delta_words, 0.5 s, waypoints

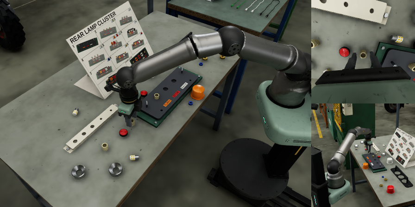R -93 778 649, 0 100 0, 34 0 94, 41. Base. Camera 810, 0 73 69, 100 -1 0

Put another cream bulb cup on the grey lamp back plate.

R down 9 tipaway 0 B500500500
